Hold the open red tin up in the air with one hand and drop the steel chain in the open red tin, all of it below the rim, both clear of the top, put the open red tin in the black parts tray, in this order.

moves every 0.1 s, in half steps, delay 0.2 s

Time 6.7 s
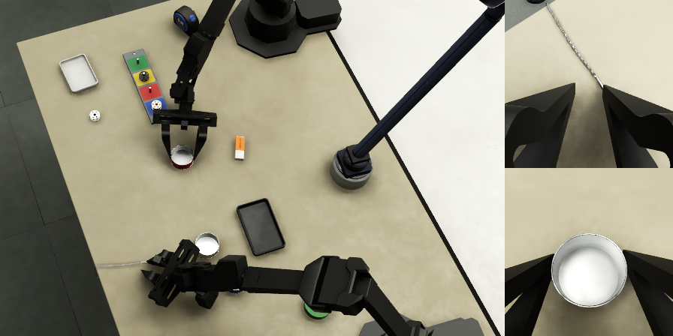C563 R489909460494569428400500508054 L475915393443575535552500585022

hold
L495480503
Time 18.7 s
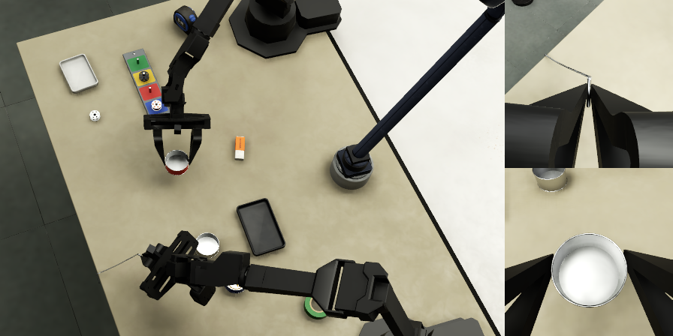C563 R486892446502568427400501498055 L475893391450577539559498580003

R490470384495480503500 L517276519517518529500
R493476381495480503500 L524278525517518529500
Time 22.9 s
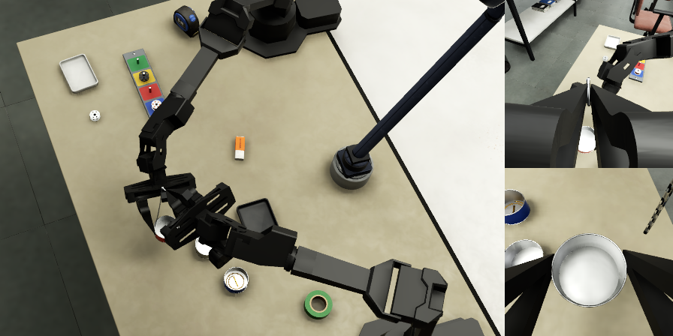C563 R484889405518567428403500475054 L487838402448558563577500564002

hold
hold
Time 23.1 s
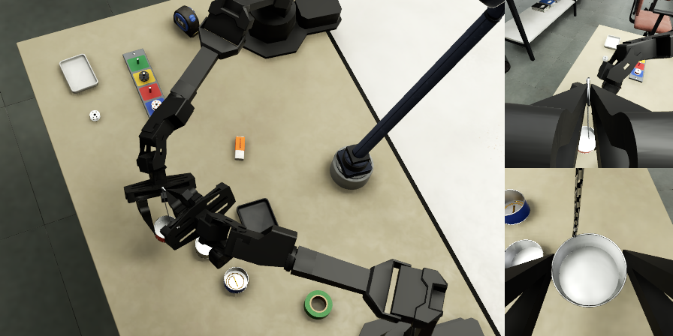C563 R484889405518567428403500475054 L487838402448558563577500564002

hold
hold
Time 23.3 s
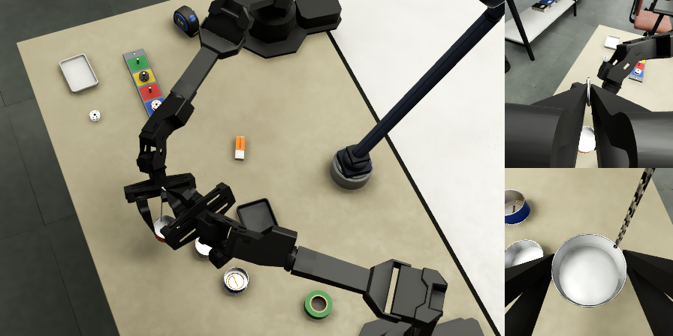C563 R484889405518567428403500475054 L487838402448558563577500564002

hold
hold
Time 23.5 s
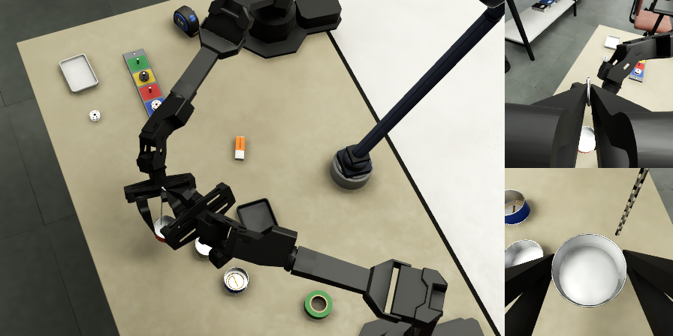C563 R484889405518567428403500475054 L487838402448558563577500564002

hold
hold
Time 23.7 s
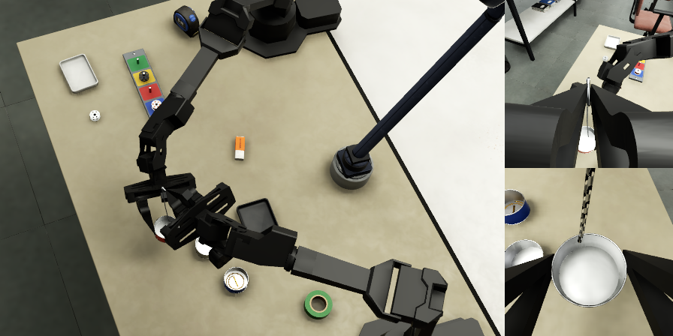C563 R484889405518567428403500475054 L487838402448558563577500564002

hold
hold
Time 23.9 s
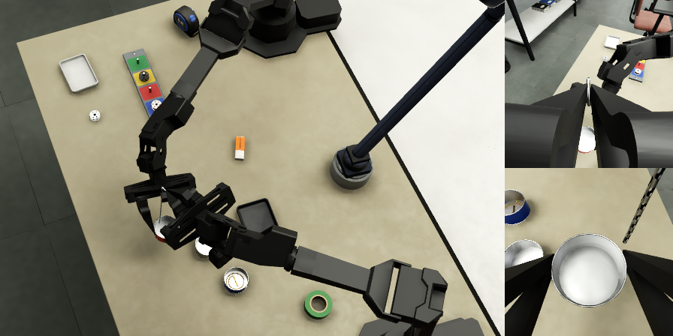C563 R484889405518567428403500475054 L487838402448558563577500564002

hold
hold
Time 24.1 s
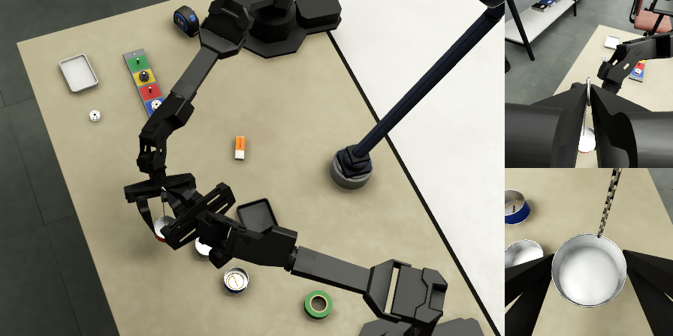C563 R484889405518567428403500475054 L487838402448558563577500564002

hold
hold
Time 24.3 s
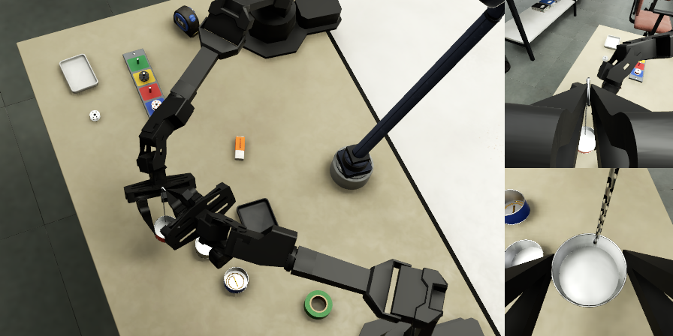C563 R484889405518567428403500475054 L487838402448558563577500564002

hold
hold
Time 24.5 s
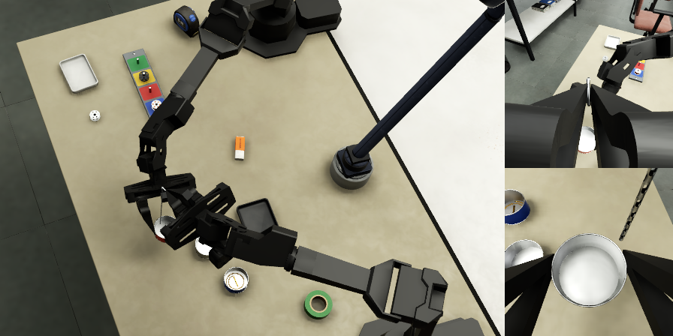C563 R485889405518567428403500475054 L487838402448558563577500564002

hold
hold
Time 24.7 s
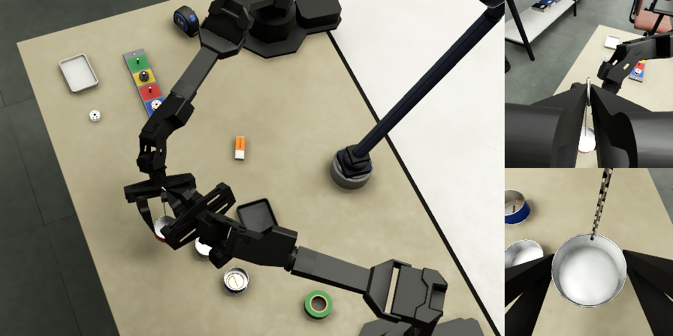C563 R485889405518567428403500475054 L487838402448558563577500564002

hold
hold
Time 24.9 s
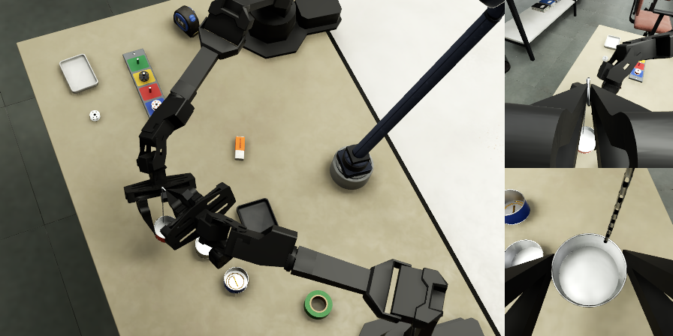C563 R485889405518567428403500475054 L487838402448558563577500564002

hold
hold
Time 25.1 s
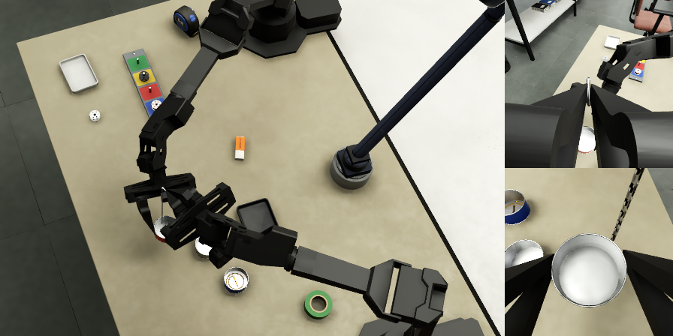C563 R485889405518567428403500475054 L487838402448558563577500564002

hold
hold
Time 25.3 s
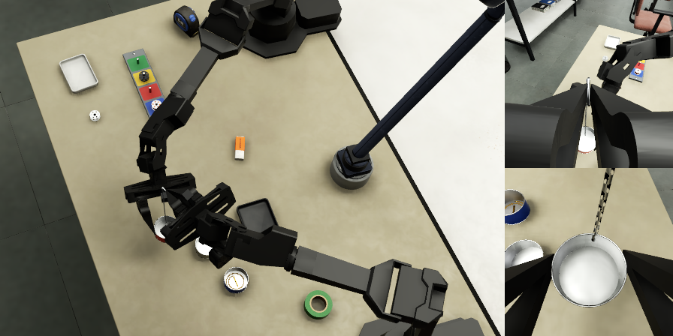C563 R485889405518567428403500475054 L487838402448557563577500564002

hold
hold
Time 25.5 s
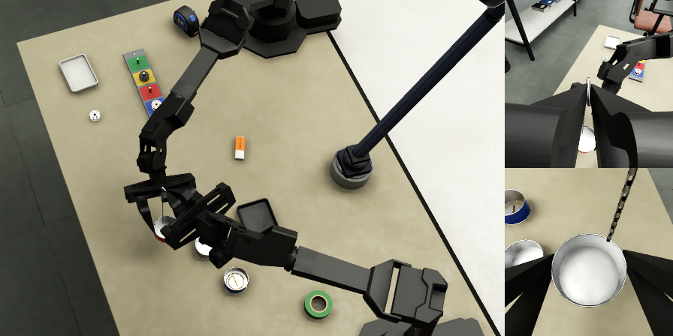C563 R485889405518567428403500475054 L487838402448557563577500564002

hold
hold
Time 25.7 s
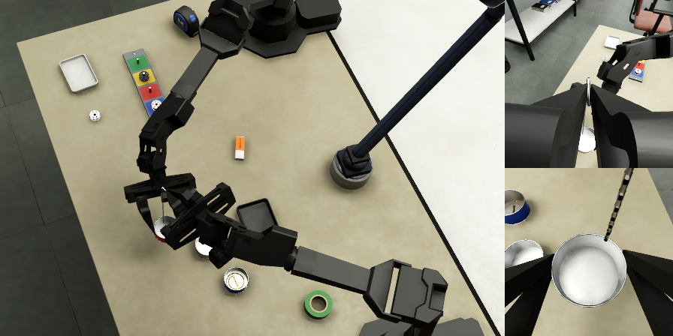C563 R485889405518567428403500475054 L487838402448557563577500564002

L516462501
L518474501
L520494504503500509500
L519514505501500506500
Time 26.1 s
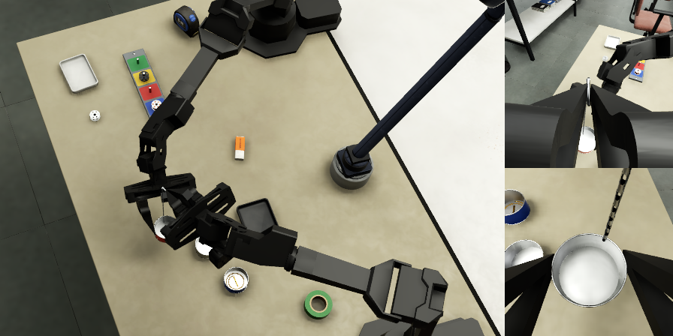C563 R485889405518567428403500475054 L487839402448558563577500564002

L517532507
L515546507499500504500
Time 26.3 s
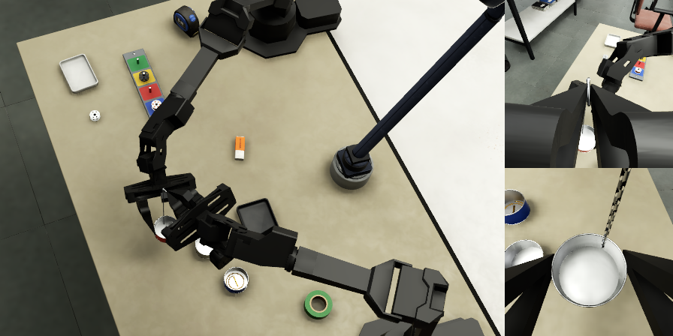C563 R485889405518567428403500475054 L488841403448558563577500564002

L511556506
L505566505500500502500
